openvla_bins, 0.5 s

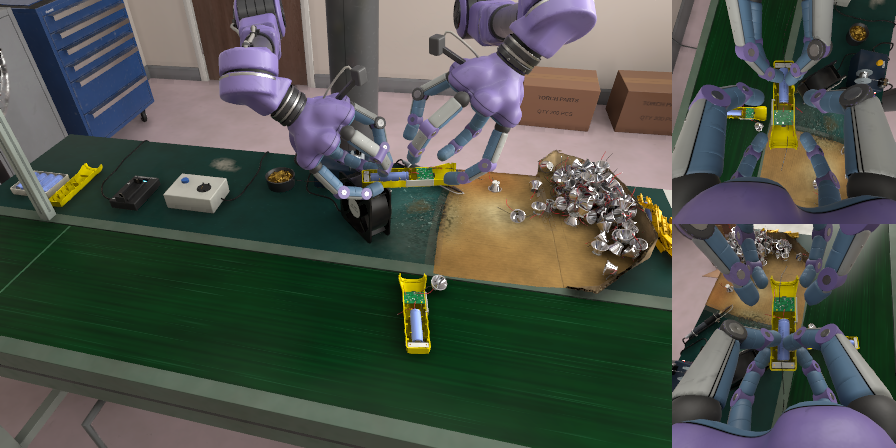R 77 -90 825, 78 48 41, -46 87 -16, 28, tips 0 -19 173, 11 0 169, 8 29 175, -31 -8 175. L 160 -119 800, -53 64 55, -58 -75 32, 83, tips 0 51 179, 51 0 179, 0 -52 179, -51 0 179. Camera 661, -5 -77 -63

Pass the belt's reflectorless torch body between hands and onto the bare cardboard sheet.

128 128 128 128 128 128 18 128 128 128 128 128 128 128 128 128 128 128 128 123 140 136 135 117 140 102 128 125 128 125 128 128 128 131 128 131 128 128
